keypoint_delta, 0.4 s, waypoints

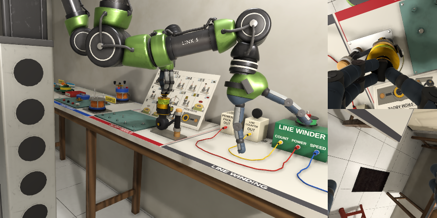R 251 154 539, 52 82 -24, 81 -56 -14, 126, tips 0 -75 146, 12 74 147, -12 74 147. L 14 152 1104, 2 100 -2, -40 3 91, 8, tips 0 12 144, 12 -13 146, -12 -13 146. Base. Camera 338, 1 21 98, 100 -7 0

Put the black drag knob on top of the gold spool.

R500500500i500500500m500500500 L499500501503499492496500507t500493497i500506498m500506498 B500500500
